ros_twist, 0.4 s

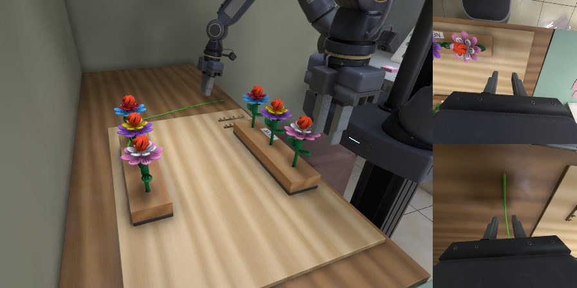R 449 -428 56, 22 4 -97, -19 98 0, 30. L 451 209 209, 0 0 -100, 0 100 0, 30. Base. Camera 780 517 432, -32 -79 -53, -93 36 2

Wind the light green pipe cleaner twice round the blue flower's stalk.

right_twist: {linear: {x: -0.002, y: 0.005, z: -0.077}, angular: {x: 0.00, y: 0.00, z: -0.06}}
right_gripper: {position: 0.030}
left_twist: {linear: {x: 0.000, y: 0.000, z: 0.000}, angular: {x: 0.00, y: 0.00, z: 0.00}}
left_gripper: {position: 0.030}
cmd_vel: {linear: {x: 0.000, y: 0.000}, angular: {z: 0.000}}
